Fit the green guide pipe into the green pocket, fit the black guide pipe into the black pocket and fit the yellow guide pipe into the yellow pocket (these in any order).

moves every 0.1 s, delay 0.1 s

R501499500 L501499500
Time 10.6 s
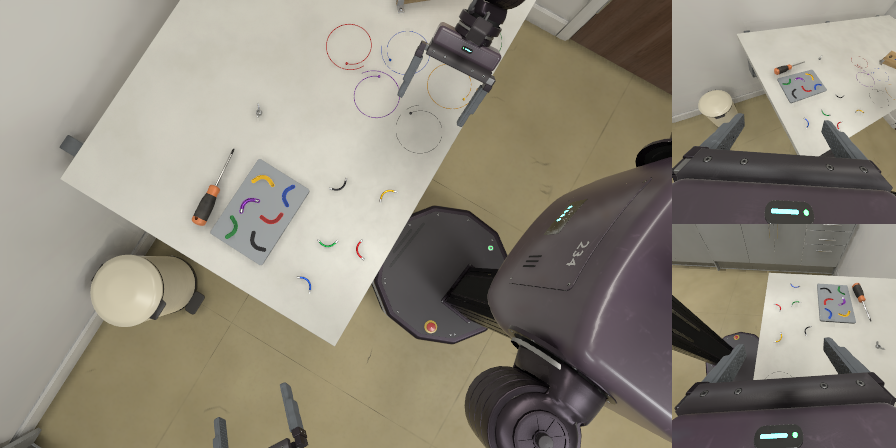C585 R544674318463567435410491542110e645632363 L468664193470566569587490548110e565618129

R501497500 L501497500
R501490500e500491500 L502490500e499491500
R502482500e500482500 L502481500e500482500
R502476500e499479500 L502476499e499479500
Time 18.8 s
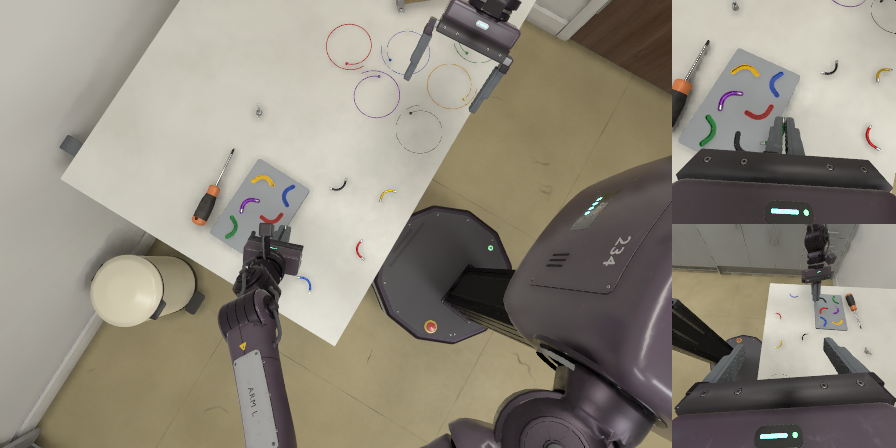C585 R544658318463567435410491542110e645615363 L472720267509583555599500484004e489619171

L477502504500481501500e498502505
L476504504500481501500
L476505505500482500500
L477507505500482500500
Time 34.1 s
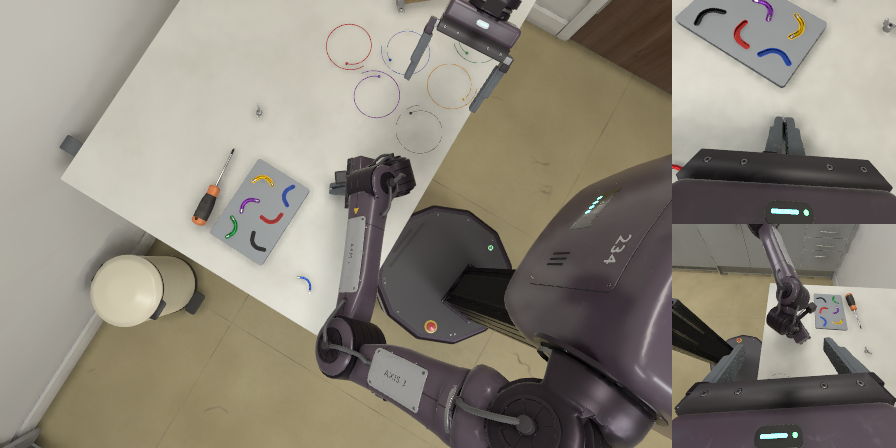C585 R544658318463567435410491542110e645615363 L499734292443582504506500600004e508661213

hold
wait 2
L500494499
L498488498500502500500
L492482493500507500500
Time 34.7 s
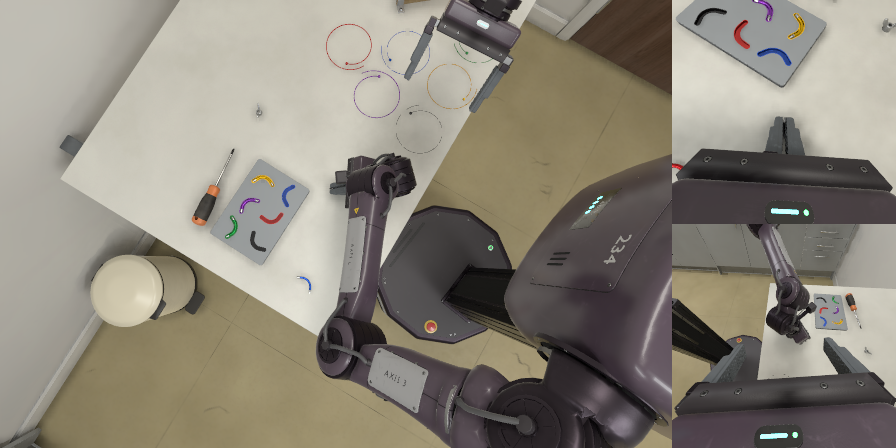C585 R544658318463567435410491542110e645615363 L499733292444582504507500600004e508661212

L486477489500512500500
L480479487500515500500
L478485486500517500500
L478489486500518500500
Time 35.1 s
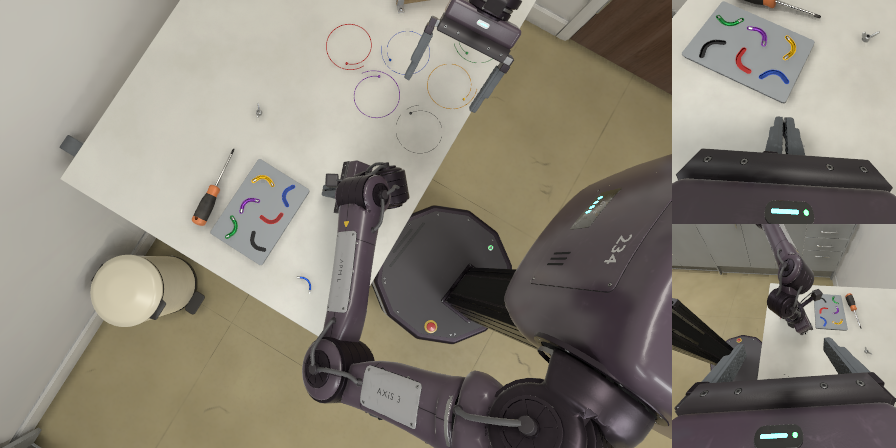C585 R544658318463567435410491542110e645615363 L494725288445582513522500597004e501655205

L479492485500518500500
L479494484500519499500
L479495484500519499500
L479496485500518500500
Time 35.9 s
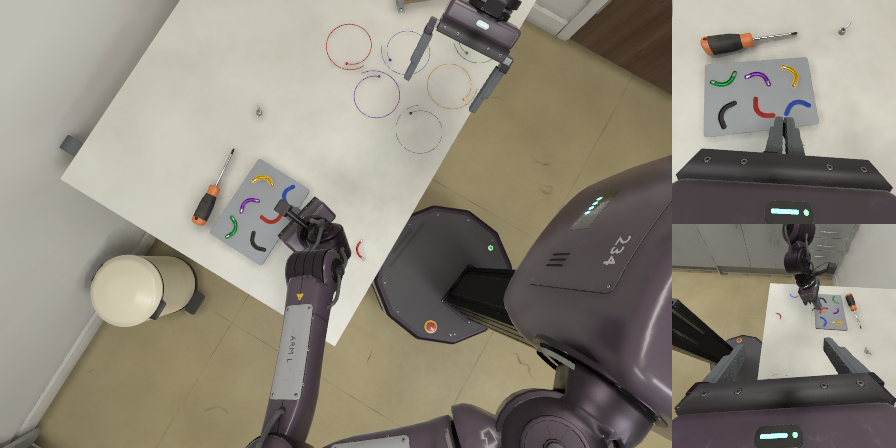C585 R544658318463567435410491542110e645615363 L474720276460583540571500570004e486623181

L478500484500518500500
L478501484500518500500
L478502484500518500500
L478503484500518500500
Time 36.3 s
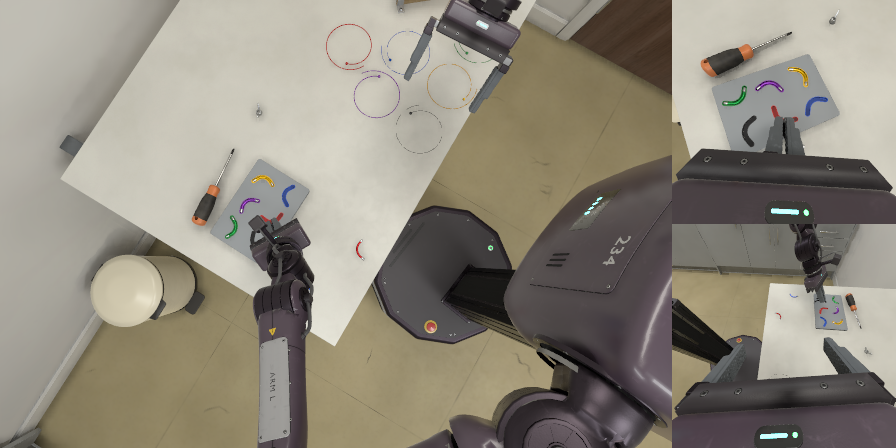C585 R544658318463567435410491542110e645615363 L464721269473583549588500548004e488618173

L478504483500519500500
L477505482500519500500
L476506482500518500500
L479507485500515500500
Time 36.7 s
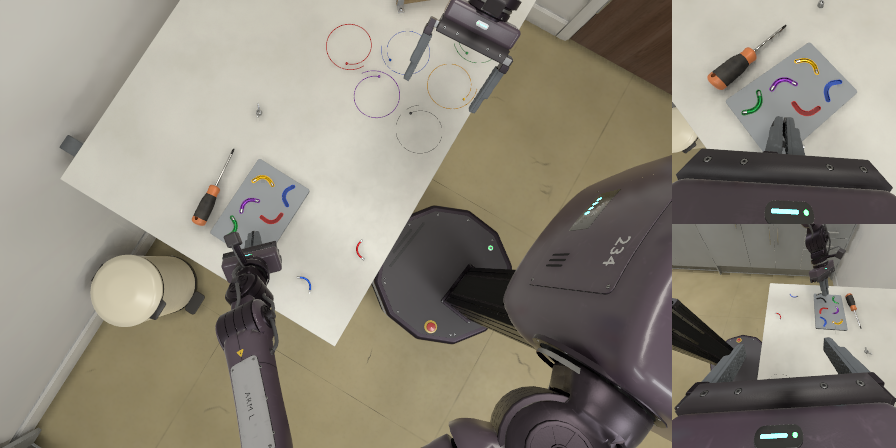C585 R544658318463567435410491542110e645615363 L454723262488583555598500521004e488616171

L482507487500512500500
L487505490500509500500
L492503492500506500500
L497501496
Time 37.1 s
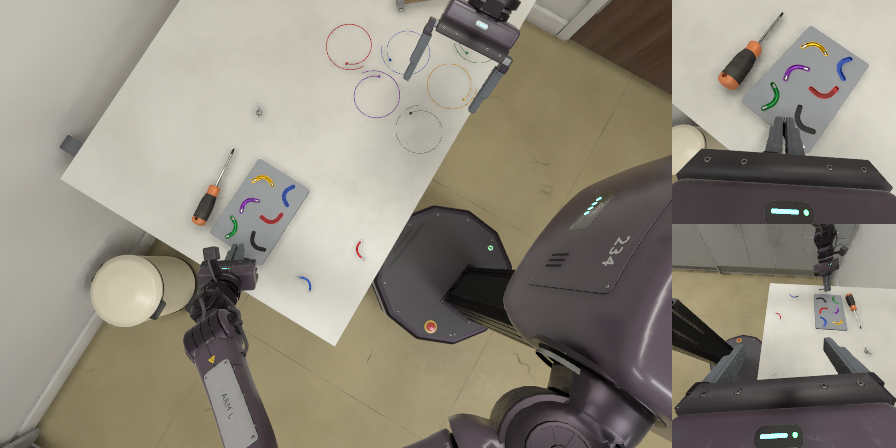C585 R544658318463567435410491542110e645615363 L445726256499582557600500502004e486617175

hold
hold
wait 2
L501500501
hold
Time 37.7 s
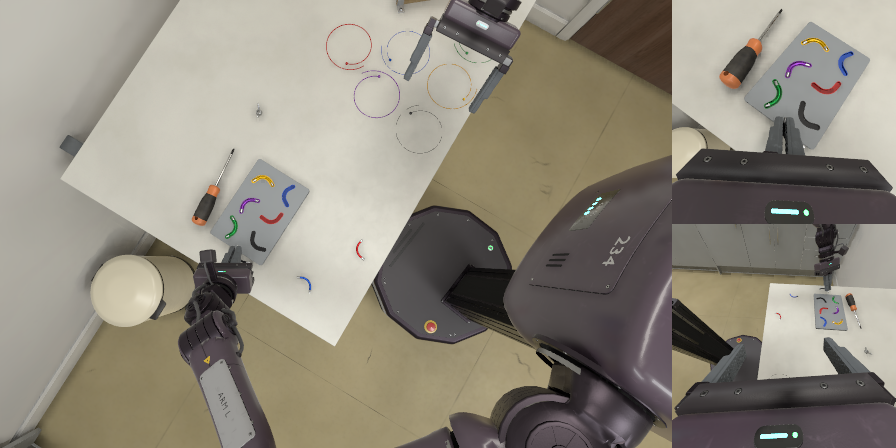C585 R544658318463567435410491542110e645615363 L444726255500582557600500500004e486618176

L501499500
hold
hold
L506501505
L512503511
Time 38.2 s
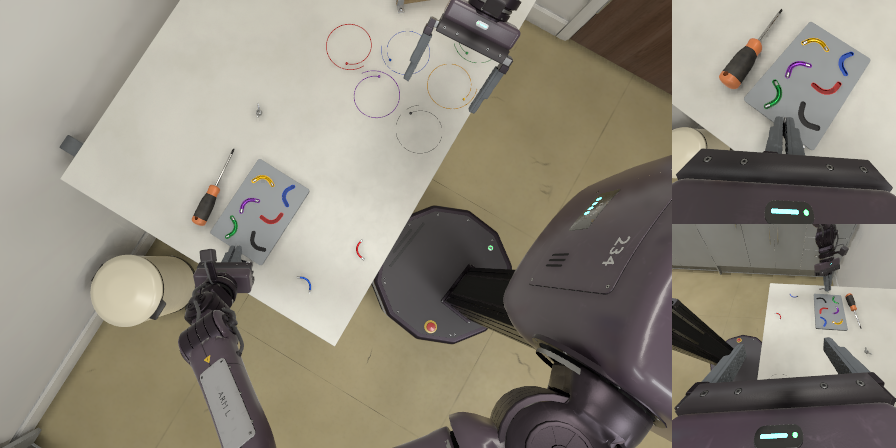C585 R544658318463567435410491542110e645615363 L445727256500582557600500500004e486618176

L516506515
L516507515
L512507511
L507507506
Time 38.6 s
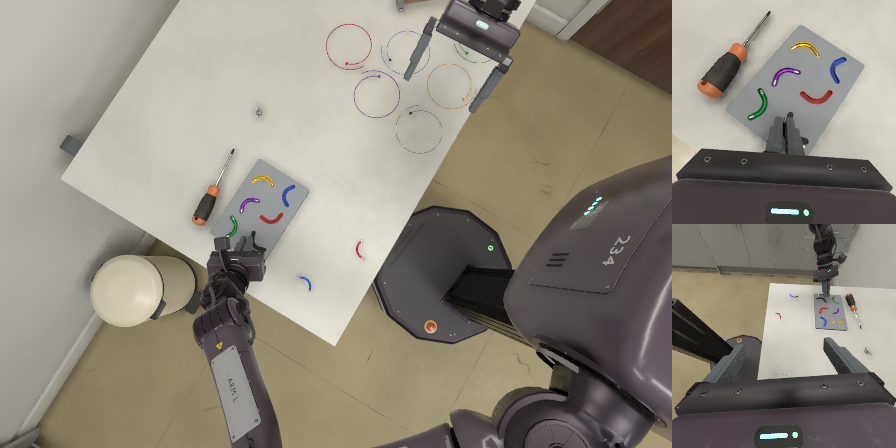C585 R544658318463567435410491542110e645615363 L450730262500582557600500500004e486620178

L503506502
L501503500
hold
hold
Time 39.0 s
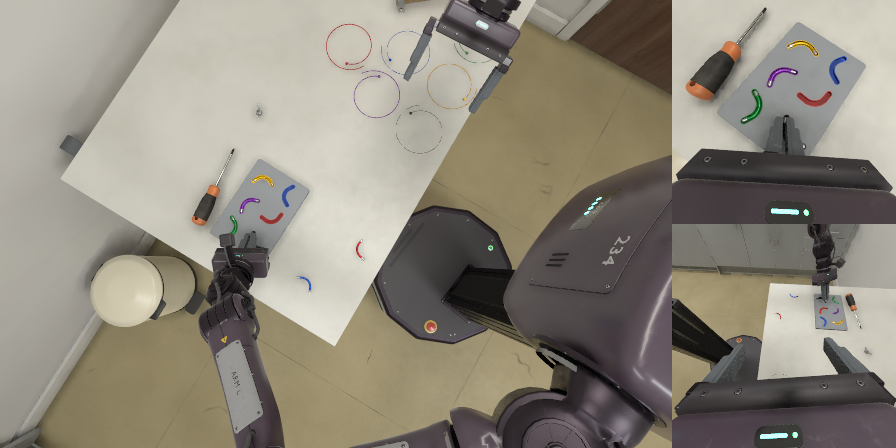C585 R544658318463567435410491542110e645615363 L451732263500582557600500500004e486621180

hold
L501499500500500500516
hold
hold
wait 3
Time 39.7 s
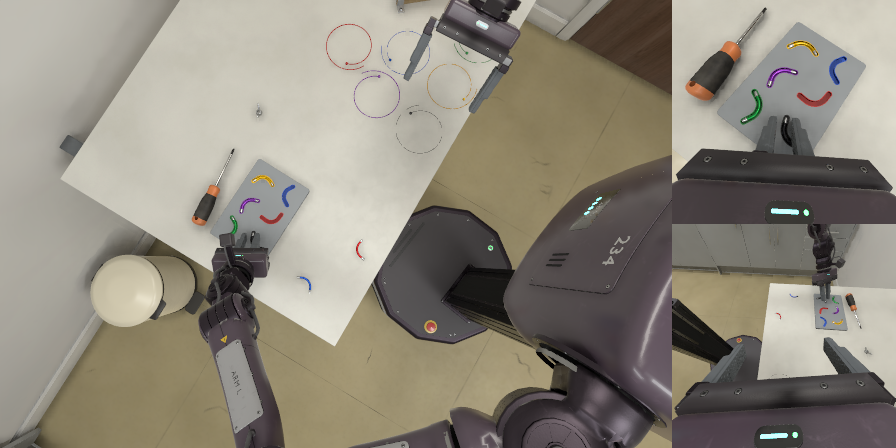C585 R544658318463567435410491542110e645615363 L451732263500582557600500500020e486621180

L501496499
L502491498
L501482495500500501520e499488494
L501472491
L501465484500500500540
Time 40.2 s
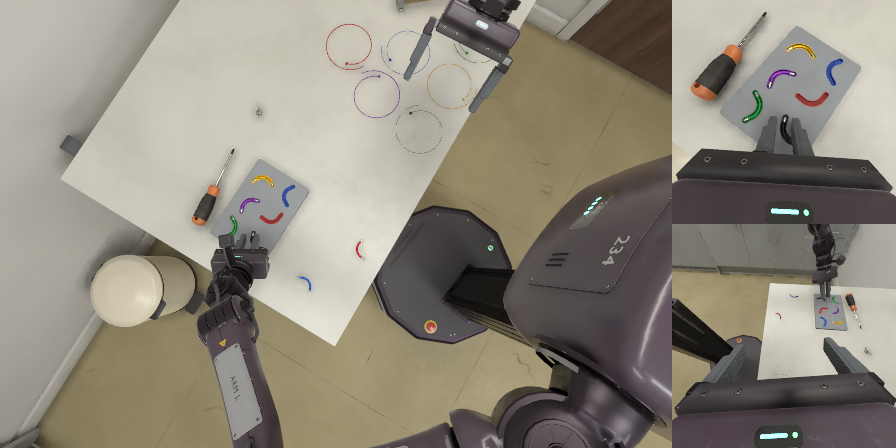C585 R544658318463567435410491542110e645615363 L452728262500582557600500500020e486619178

L501463477
L501465475500500500540
L501471478500500500529
L501478483
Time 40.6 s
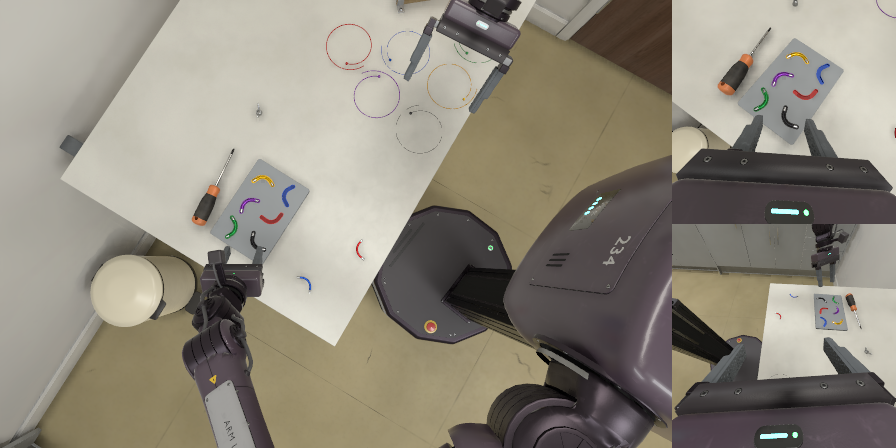C585 R544658318463567435410491542110e645615363 L451713253499582557600501500066e490610165

L501485490
L501491495
hold
hold
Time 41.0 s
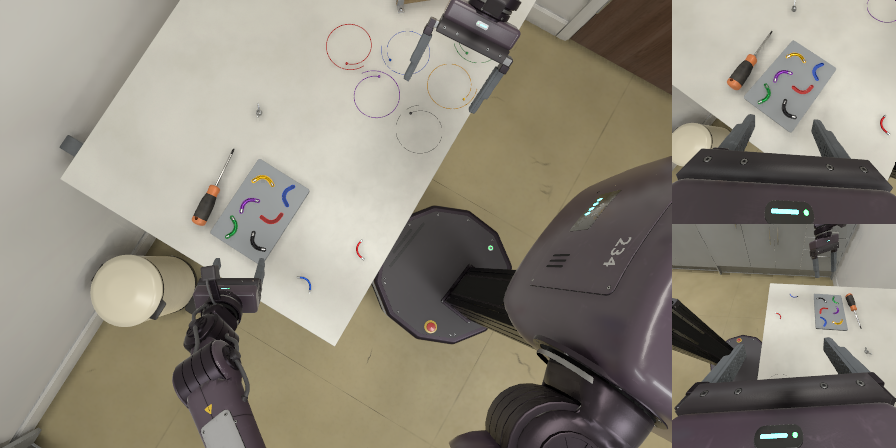C585 R544658318463567435410491542110e645615363 L452706248500582557600501500080e494608159

hold
hold
hold
hold
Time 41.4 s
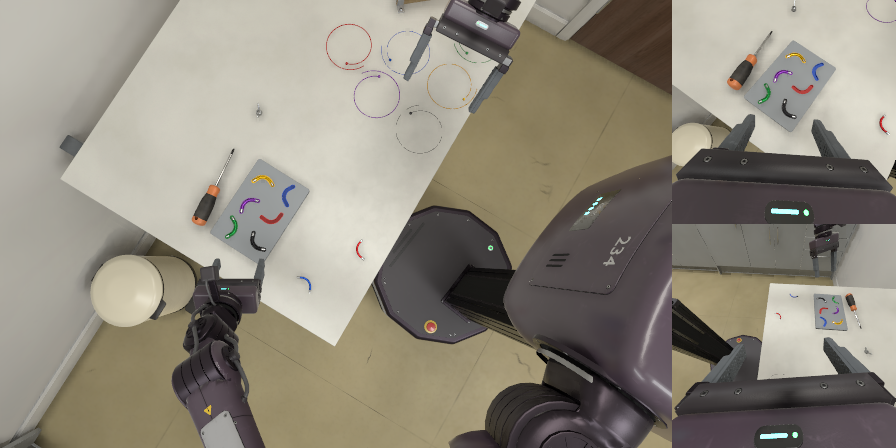C585 R544658318463567435410491542110e645615363 L452706248500582557600500500080e494608159

hold
hold
hold
hold
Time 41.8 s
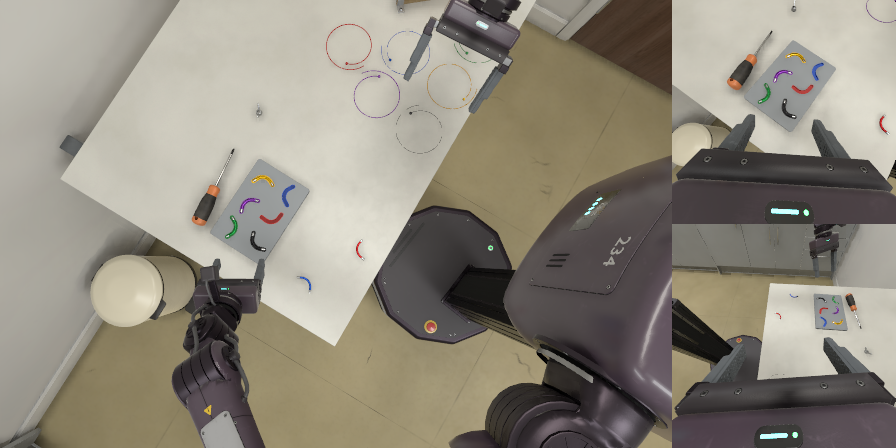C585 R544658318463567435410491542110e645615363 L452706248500582557600500500080e494608159

done
